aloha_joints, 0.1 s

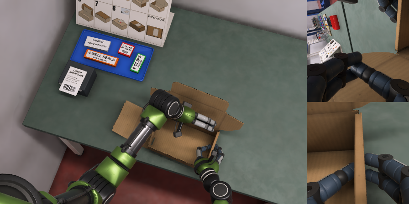R joints -7 -16 84 74 -33 26, 501 -131 898, 81 -4 -59, -5 -100 0, 4, tips 0 -7 143, 12 15 146, -12 14 145. L joints -19 11 84 20 -77 -80, 538 -98 1042, 3 -90 -44, 26 43 -87, 0, tips 0 0 142, 12 -3 146, -12 -4 146. Torso joints 823. Base. Camera 140 -11 2218, 34 11 -94, 30 -95 0
[-0.332, 0.199, 1.471, 0.344, -1.341, -1.399, 0.00, 0.000, 0.000, 0.142, 0.012, -0.003, 0.146, -0.012, -0.004, 0.146, -0.124, -0.275, 1.461, 1.293, -0.574, 0.447, 0.03, 0.000, -0.007, 0.143, 0.012, 0.015, 0.146, -0.012, 0.014, 0.145, 0.823, 0.000, 0.000, 0.000]

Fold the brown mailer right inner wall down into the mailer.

[-0.180, 0.165, 1.484, 0.326, -1.399, -1.508, 0.11, 0.000, 0.015, 0.145, 0.012, -0.014, 0.146, -0.012, -0.014, 0.146, -0.086, -0.237, 1.428, 1.285, -0.648, 0.420, 0.00, 0.000, 0.003, 0.138, 0.012, 0.004, 0.142, -0.012, 0.005, 0.142, 0.823, 0.000, 0.000, 0.000]
